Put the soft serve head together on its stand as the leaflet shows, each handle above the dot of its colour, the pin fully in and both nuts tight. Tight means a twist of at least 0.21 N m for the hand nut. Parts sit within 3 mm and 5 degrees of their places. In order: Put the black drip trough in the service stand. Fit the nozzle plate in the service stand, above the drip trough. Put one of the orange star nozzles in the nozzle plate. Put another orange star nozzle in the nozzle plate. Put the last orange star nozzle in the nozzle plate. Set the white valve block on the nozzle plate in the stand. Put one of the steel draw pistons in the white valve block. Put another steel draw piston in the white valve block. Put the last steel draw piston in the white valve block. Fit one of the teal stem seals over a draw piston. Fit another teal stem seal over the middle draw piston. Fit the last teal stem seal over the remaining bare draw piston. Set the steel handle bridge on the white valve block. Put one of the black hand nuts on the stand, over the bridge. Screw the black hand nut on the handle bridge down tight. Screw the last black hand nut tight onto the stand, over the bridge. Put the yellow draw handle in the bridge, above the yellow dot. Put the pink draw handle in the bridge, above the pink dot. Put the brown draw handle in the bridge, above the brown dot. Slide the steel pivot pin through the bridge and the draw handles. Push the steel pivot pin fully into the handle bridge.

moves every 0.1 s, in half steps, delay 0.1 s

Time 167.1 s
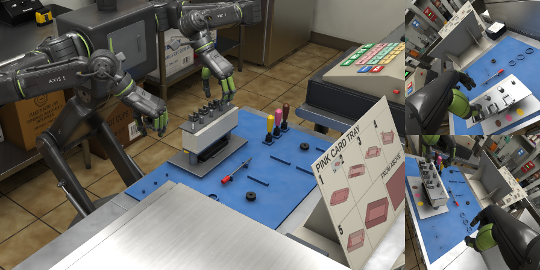C533 R466668519501600501600499495015t515526624i515568625m506544574r490540566l478539560e368635509 L512671571500600501423499564045t515483624i523423625m506423625r490460566l479461559e537631649

L593528511497508499500t500491499i500505500m500505499r500500499l500500499
L593534511499508498500t499505501i500498501m500498501r500500501l500500501
L593534509500508500500i500498500
L593534509498508501500
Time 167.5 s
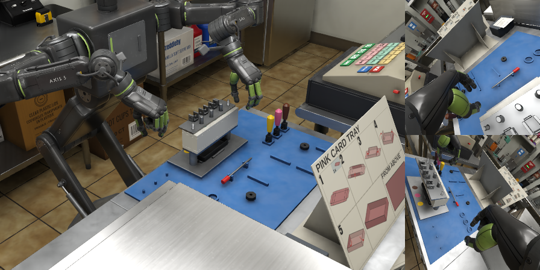C533 R467668520501600500600499495015t515526624i515568625m506544574r490540566l478539560e368635509 L532677573500600501427499568034t515476624i524427625m506428625r490460565l479461559e540638661

L593536509497508499500
L591538509497508499500e501522525
L589540510498508501500e502516518
L587544511498508501500
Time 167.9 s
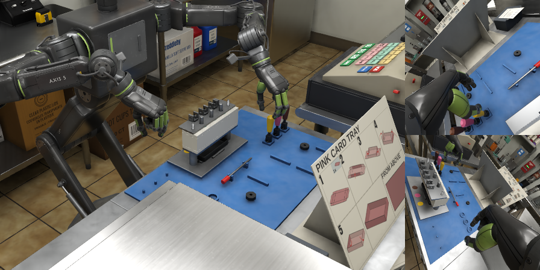C533 R467668520501600500600499495015t515526624i515568625m506544574r490540566l478539560e368635509 L553685574500600501431499573041t515481625i524425625m506425626r490460566l479461560e541643668

L585550509497508499500
L580554507497508499500
L573560507499508498500
L558566505499506498500
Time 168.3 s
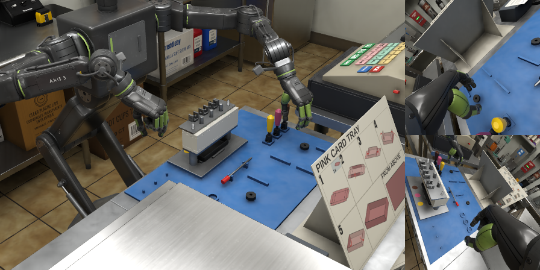C533 R467668520501600500600499495015t515526624i515568625m506544574r490540566l478539560e368635509 L572696576499600500436500577042t515481625i524425625m506425626r490460566l479461560e541649669

L541566504498504501500
L520560502498504501500
L507550502
L501536502
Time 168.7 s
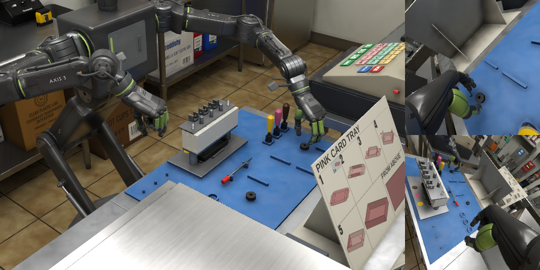C533 R467668520501600500600499495015t515526624i515568625m506544574r490540566l478539560e368635509 L582711576499600500440500580042t515481625i524425625m506425626r490460566l479461560e540656667

L498522501
L498512501
hold
hold
